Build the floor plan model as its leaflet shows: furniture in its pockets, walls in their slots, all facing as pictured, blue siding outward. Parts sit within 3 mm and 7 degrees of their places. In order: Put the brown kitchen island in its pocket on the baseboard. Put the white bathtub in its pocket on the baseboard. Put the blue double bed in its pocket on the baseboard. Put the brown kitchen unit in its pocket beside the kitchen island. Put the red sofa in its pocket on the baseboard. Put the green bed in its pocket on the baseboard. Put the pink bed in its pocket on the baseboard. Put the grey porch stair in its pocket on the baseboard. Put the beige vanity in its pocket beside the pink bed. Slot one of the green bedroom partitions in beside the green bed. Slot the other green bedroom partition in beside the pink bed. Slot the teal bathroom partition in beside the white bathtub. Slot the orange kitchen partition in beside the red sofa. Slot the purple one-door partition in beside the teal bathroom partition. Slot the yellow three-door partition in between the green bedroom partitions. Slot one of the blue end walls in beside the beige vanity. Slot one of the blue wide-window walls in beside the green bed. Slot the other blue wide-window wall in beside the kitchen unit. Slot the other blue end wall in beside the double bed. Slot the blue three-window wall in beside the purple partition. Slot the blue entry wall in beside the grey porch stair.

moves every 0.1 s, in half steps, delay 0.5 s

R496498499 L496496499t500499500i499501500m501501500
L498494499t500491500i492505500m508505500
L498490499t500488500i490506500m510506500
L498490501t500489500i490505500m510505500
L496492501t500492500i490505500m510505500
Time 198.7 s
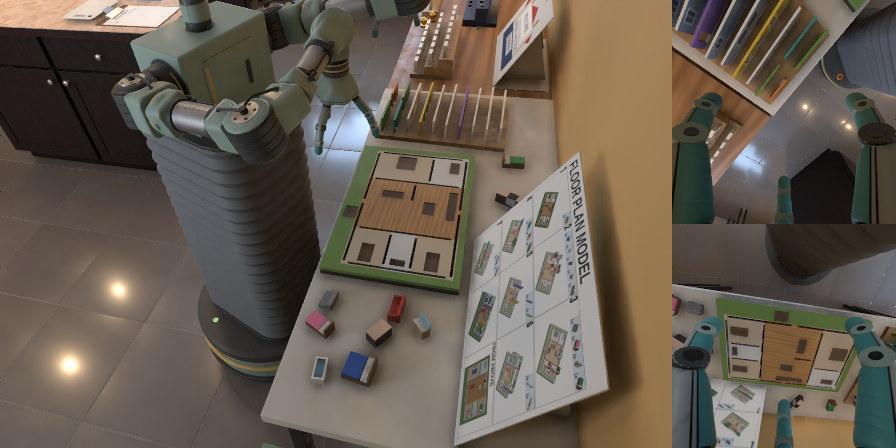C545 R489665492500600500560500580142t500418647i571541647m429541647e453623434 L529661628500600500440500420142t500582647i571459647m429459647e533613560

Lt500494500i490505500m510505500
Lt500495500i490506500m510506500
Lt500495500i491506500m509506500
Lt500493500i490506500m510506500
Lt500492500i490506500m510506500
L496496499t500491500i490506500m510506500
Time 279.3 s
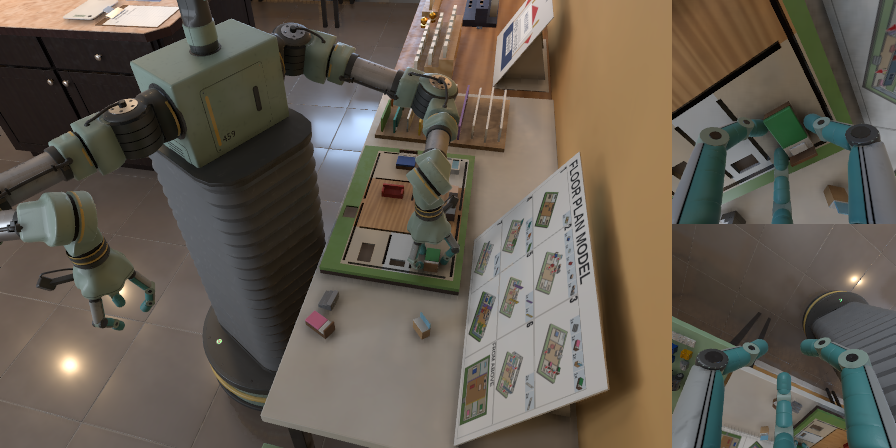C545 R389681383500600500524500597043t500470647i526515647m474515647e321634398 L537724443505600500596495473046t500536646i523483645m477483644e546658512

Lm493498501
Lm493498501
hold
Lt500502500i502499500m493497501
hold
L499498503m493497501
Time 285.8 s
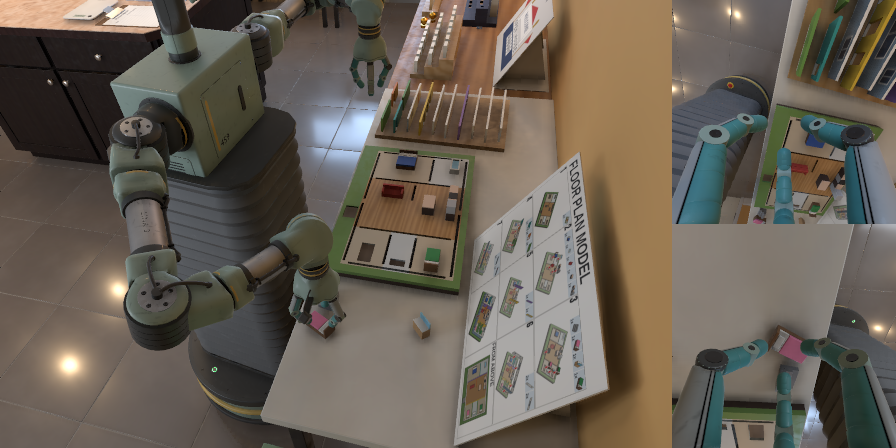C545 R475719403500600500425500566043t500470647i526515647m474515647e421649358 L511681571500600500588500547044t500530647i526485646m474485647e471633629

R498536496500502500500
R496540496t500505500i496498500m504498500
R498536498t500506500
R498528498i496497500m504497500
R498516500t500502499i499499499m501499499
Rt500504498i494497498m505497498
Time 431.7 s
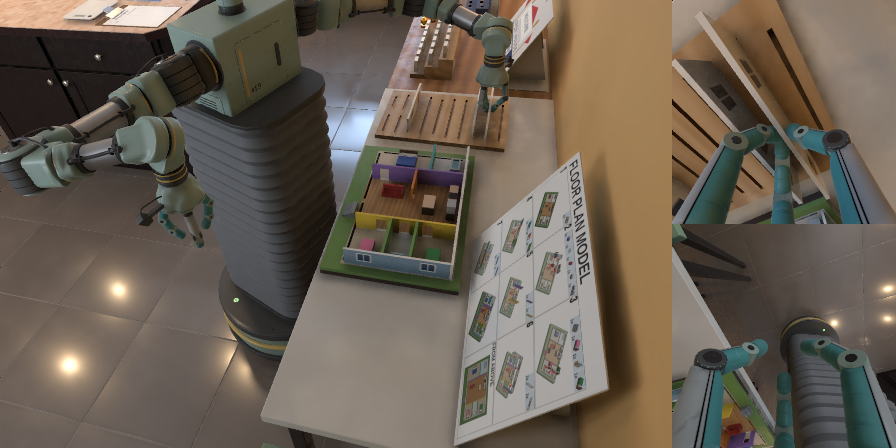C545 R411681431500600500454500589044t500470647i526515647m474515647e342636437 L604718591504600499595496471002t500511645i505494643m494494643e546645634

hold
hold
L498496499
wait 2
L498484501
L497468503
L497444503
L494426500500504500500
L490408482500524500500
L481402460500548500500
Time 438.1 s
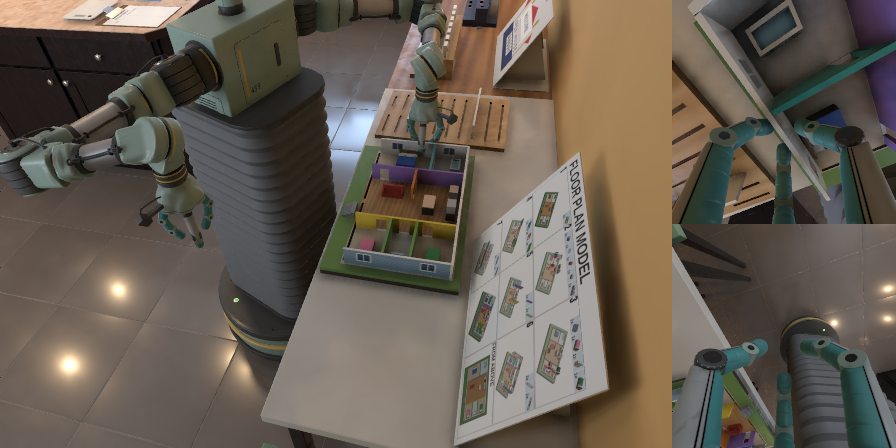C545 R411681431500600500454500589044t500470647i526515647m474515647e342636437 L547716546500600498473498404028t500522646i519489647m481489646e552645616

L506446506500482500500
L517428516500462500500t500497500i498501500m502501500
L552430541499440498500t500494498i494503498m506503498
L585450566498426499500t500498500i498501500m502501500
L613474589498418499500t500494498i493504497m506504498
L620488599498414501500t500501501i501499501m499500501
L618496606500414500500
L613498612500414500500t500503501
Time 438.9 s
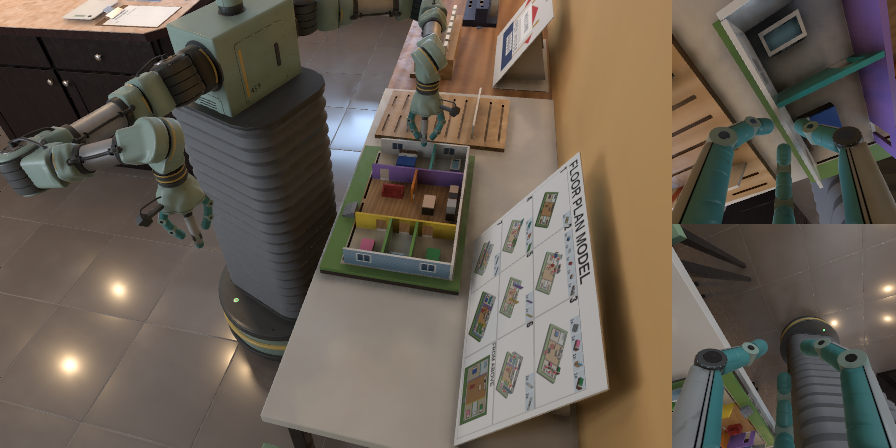C545 R411681431500600500454500589044t500470647i526515647m474515647e342636437 L548709547500600498482498402028t500522647i519489647m481489646e552641618

L606500616499414498500
L599500620499414498500
L587504622499416498500
L575512617499422498500
L550532587499436498500
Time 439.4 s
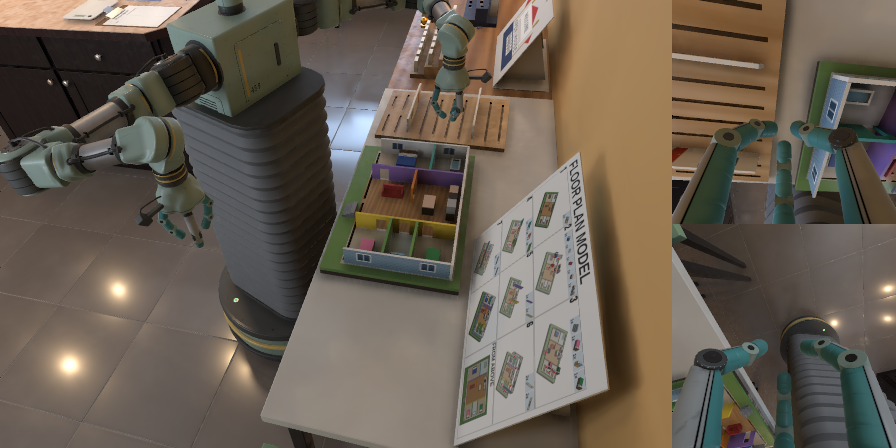C545 R411681431500600500454500589044t500470647i526515647m474515647e342636437 L570703564502600497540497408019t500518646i515491646m485491646e547639632

L528546550499450498500e494512508
L508540519499472498500e500506500
L501520504499486498500e501500498
Le501502498
hold
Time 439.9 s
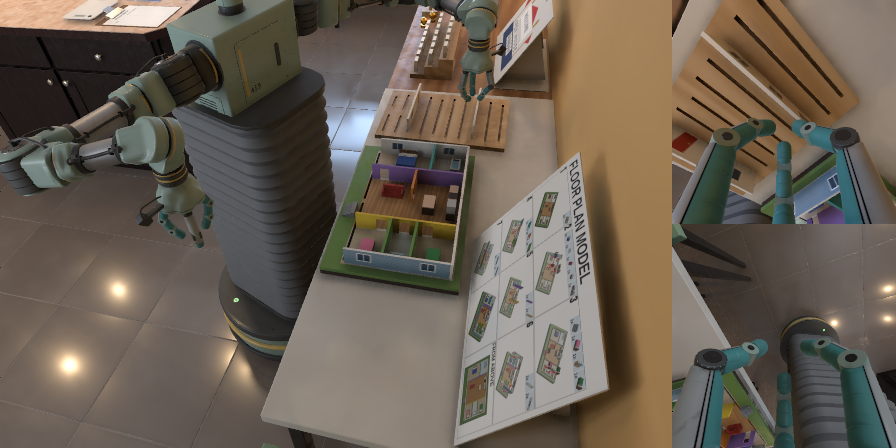C545 R411681431500600500454500589044t500470647i526515647m474515647e342636437 L591704589503600498587497450022t500519647i517490647m484491646e542639643

hold
hold
hold
hold
L498496499
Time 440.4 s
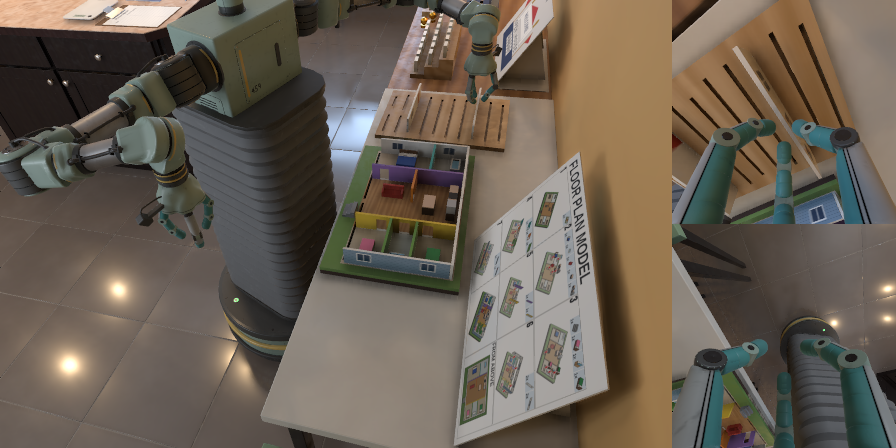C545 R411681431500600500454500589044t500470647i526515647m474515647e342636437 L595711595504600499596496471022t500519647i517490647m484491646e541641644

hold
L498496499
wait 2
L498508501
L498518501t500495500i496502500m503502500
L498530501i496503500m504502500
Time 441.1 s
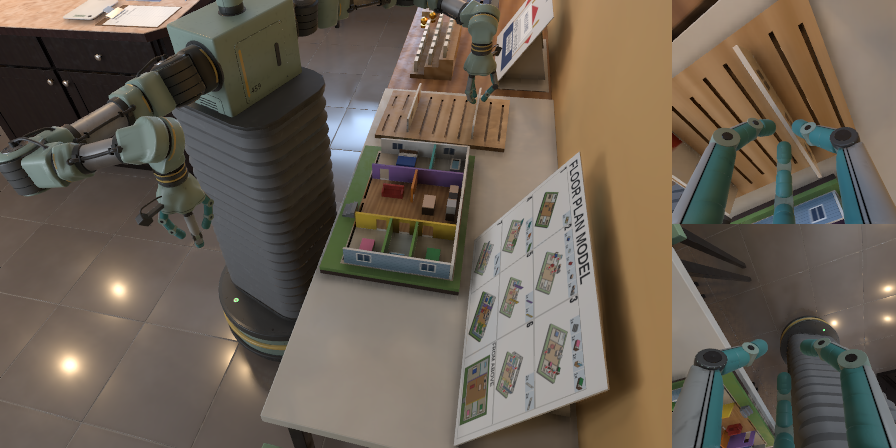C545 R411681431500600500454500589044t500470647i526515647m474515647e342636437 L594710595504600499596496471022t500519647i517490647m484491646e541641644

L500532500t500495500i495503500m504502500
L500528500t500495500i495503500m504502500
L498522501t500497499i496502498m503502499
Lt500489495i487508492m513508493
L498504501t500483489i480513485m520512485
Lt500483489i483512487
Lt500481488i481513485m519513485
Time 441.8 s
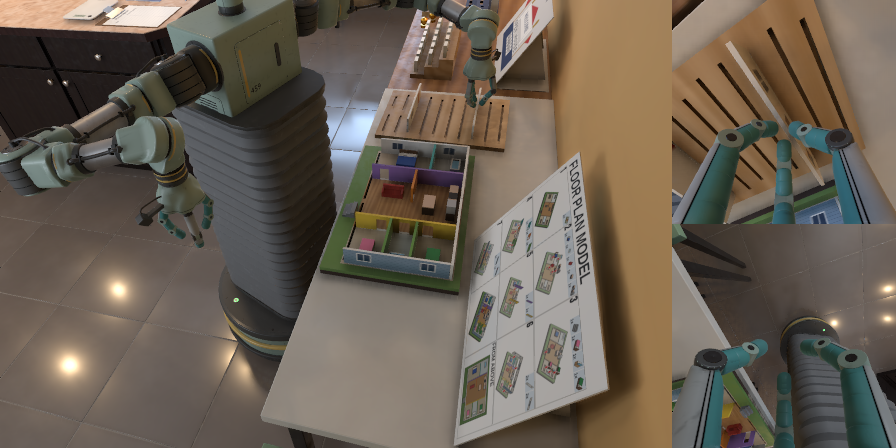C545 R411681431500600500454500589044t500470647i526515647m474515647e342636437 L594715595504600499596496471014t500515647i513492647m487493646e541642643

Lt500477485i477516479m523516479
Lt500476485i476516479m524516479
Li476516478m524516478
hold
hold
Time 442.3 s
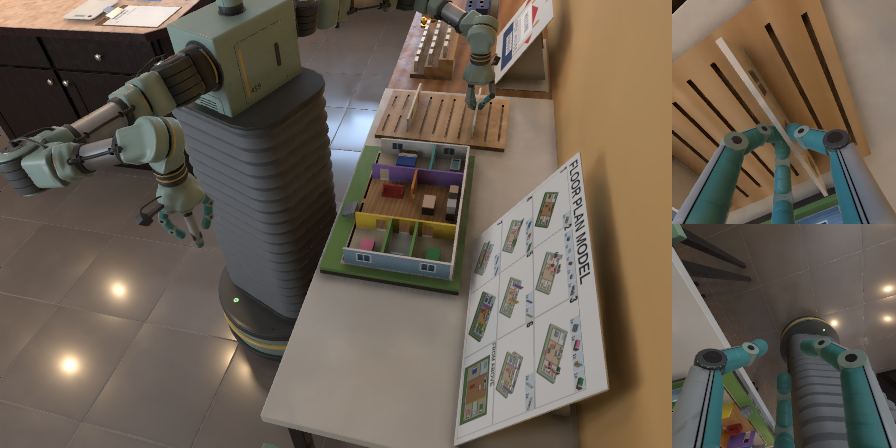C545 R411681431500600500454500589044t500470647i526515647m474515647e342636437 L595718595504600499596496471002t500511646i506495644m494495644e542644643

L498484501
L498468501
L498444501
L493426498
L472416483
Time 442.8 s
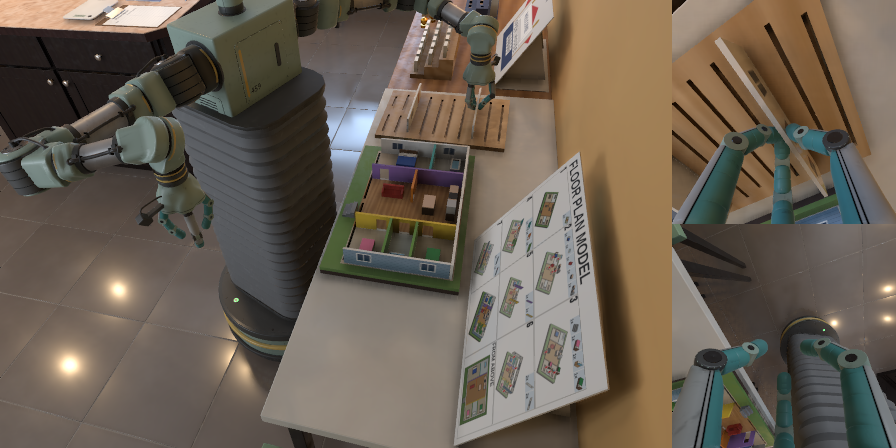C545 R411681431500600500454500589044t500470647i526515647m474515647e342636437 L595718595504600499596496471001t500511645i505494643m495494643e542644643

L447414462
L414432436
L391450418
L376472408502498501500
L371484406
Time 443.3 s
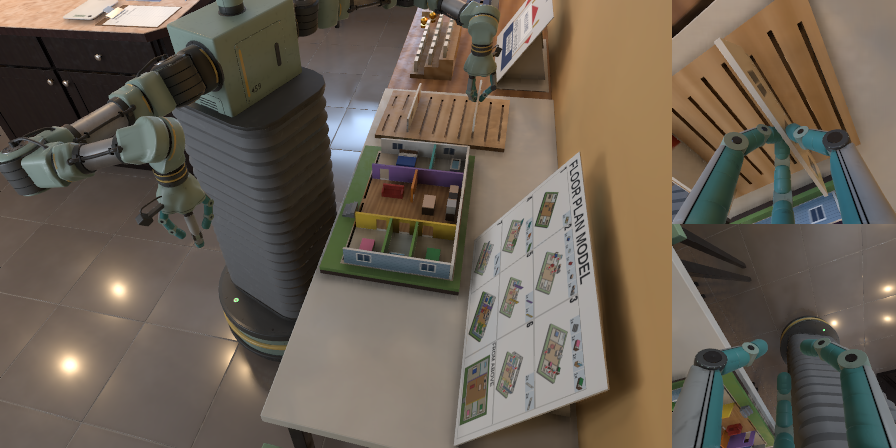C545 R411681431500600500454500589044t500470647i526515647m474515647e342636437 L594709595504600499596495471001t500510645i505494643m495494643e541641644

L369492406
L371494406501498502500e532504440
L371496406e537502424
L370494404
L370496404
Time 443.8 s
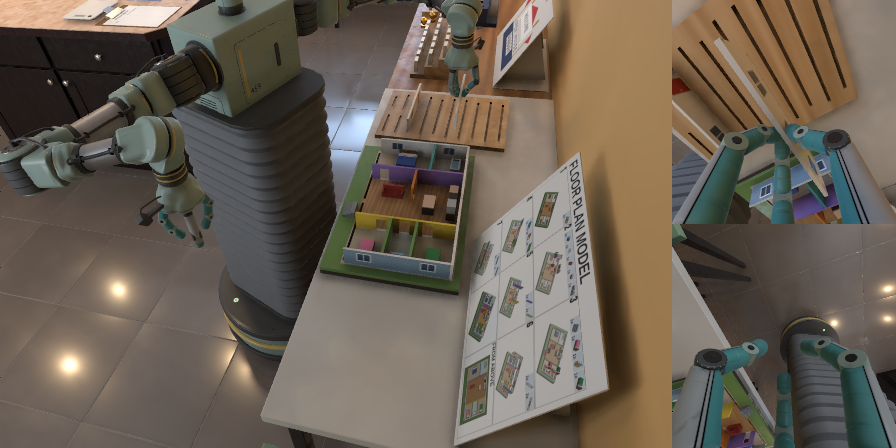C545 R411681431500600500454500589044t500470647i526515647m474515647e342636437 L574697580505600499596495472001t500510645i505494643m495494643e541638644

L370494404501498502500
L371494406
L371496407
L375498411
L383500417
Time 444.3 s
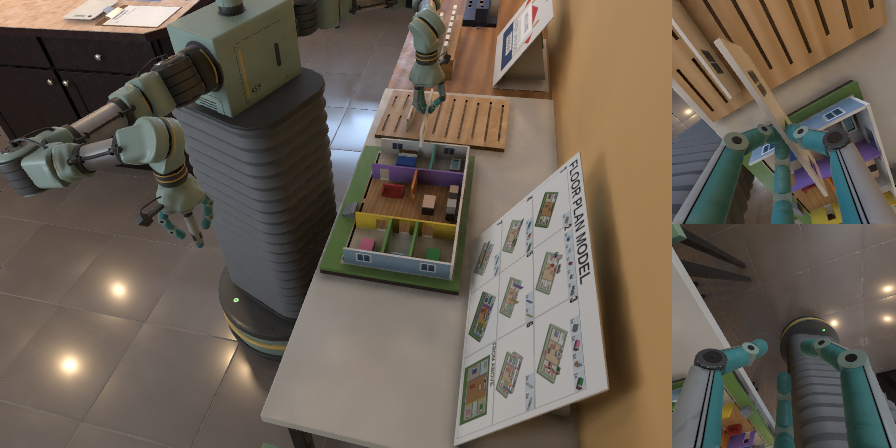C545 R411682431500600500454500589044t500470647i526515647m474515647e342636437 L547697559505600500596496473001t500510645i505494643m495494643e548639631

L404504431
L428506449498498501500
L458508473
hold
hold
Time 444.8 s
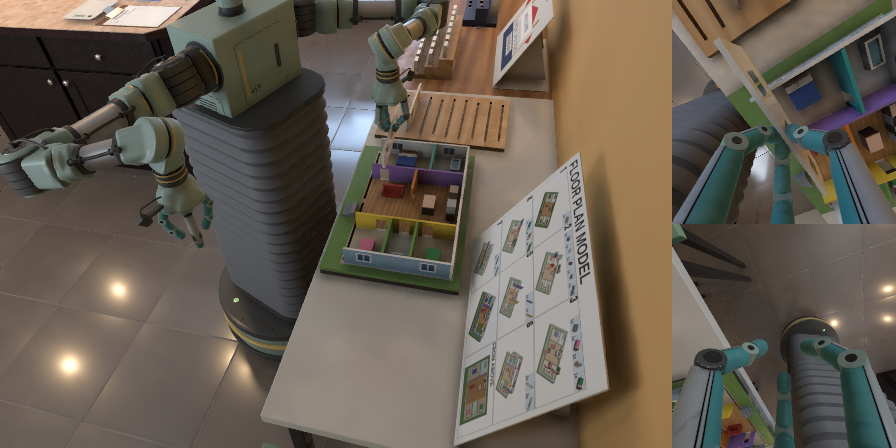C545 R411681431500600500454500589044t500470647i526515647m474515647e342636437 L520696538504600501596496473001t500510645i505494643m495494643e554642600

hold
hold
hold
hold
hold
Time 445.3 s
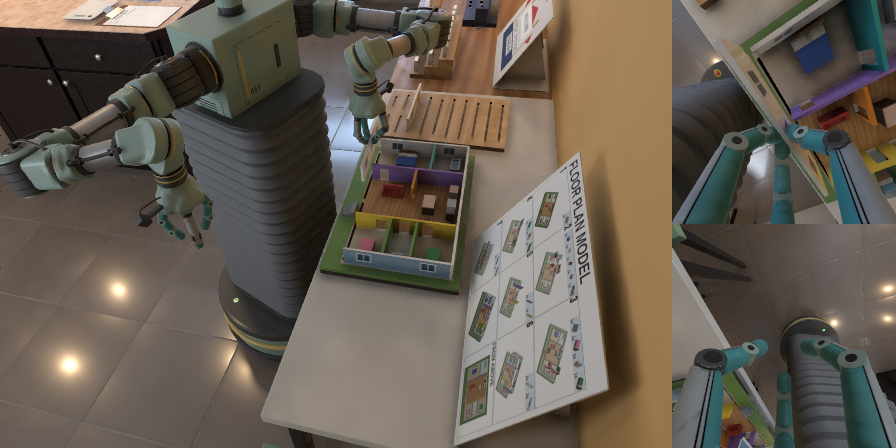C545 R411681431500600500454500589044t500470647i526515647m474515647e342636437 L507698529504600501597496474001t500510645i505494643m495494643e553646580

hold
L501498504
hold
hold
L499498504
hold
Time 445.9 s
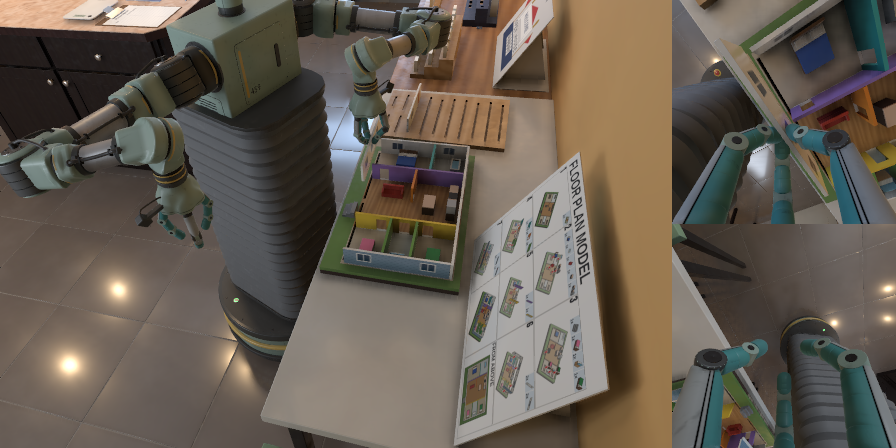C545 R411681431500600500454500589044t500470647i526515647m474515647e342636437 L508698529504600500597496474001t500510645i505494643m495494643e553646580

hold
L501500502502502501500
L501508502503502503500
L501526502
L499548504
L501562504
L501564504
L501554502500500500500
